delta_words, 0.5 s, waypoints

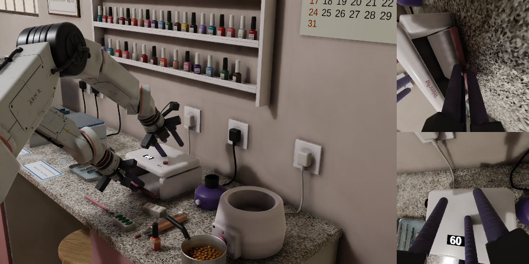R -87 486 1308, 33 78 54, 94 -31 -13, 60. L -183 580 1216, 51 71 48, -52 71 -48, 14. Camera 1410, 0 32 95, 100 -1 0

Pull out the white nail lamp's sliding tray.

R down 20 near 1 tipnear 1 tipleft 1 open 1 L left 12 down 4 near 10 tipaway 0 close 2
